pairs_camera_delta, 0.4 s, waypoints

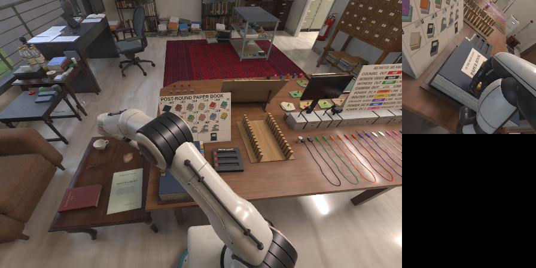R -232 112 870, 0 68 73, 100 -7 6, 27, tips 23 31 156, 24 96 156, 9 62 105, -14 57 94, -30 55 85. Base. Camera 802, 0 -68 -73

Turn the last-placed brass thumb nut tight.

position x=+11 y=+27 z=-23 rotation rx=+0.1 ry=-0.3 rz=+0.3 grip=+4 thumb thumb_x=+0 thumb_y=+0 thumb_z=+0 index index_x=-3 index_y=+9 index_z=+4 middle middle_x=+0 middle_y=+0 middle_z=+0 ring ring_x=+0 ring_y=+0 ring_z=+0 little little_x=+0 little_y=+0 little_z=+0 | base forward=+0 left=+0 turn_left=+0.0
